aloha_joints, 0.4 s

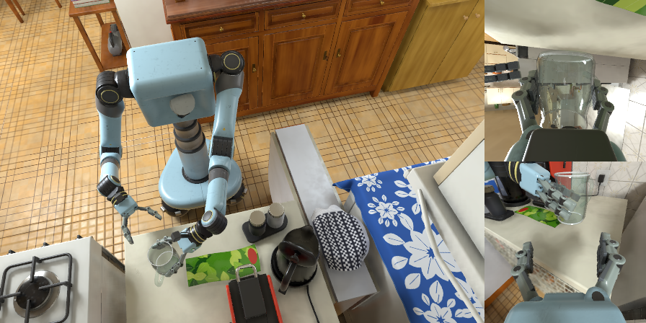R joints 13 19 120 50 -48 155, 585 -194 831, 83 51 -21, 53 -85 3, 104. L joints 68 -18 43 47 -71 115, 716 -147 853, 24 -87 -43, 96 26 0, 87. Torso joints 256. Camera 1100 77 1948, -54 10 -84, 22 97 -3
[1.184, -0.321, 0.748, 0.823, -1.232, 2.014, 0.84, 0.228, 0.338, 2.097, 0.872, -0.840, 2.709, 1.00, 0.256]

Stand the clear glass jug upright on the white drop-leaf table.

[1.005, -0.241, 1.166, 0.870, -1.523, 2.103, 0.57, 0.227, 0.338, 2.098, 0.871, -0.839, 2.709, 1.00, 0.256]
